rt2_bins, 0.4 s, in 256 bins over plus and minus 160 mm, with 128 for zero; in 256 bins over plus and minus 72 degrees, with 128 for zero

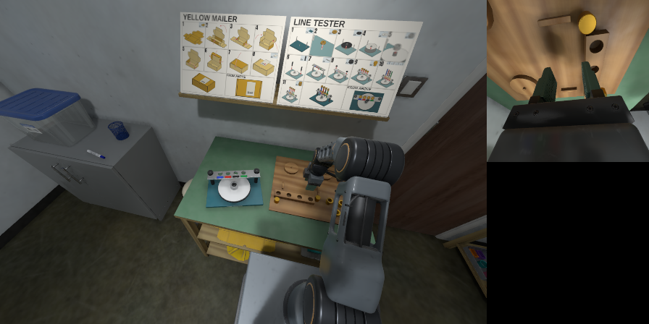R 554 -26 82, 0 1 -100, -100 -4 0, 44. Base. Camera 17 184 774, 65 15 -74, 22 -98 0

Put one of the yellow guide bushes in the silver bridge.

0 101 63 118 129 129 123 135 128 128 128
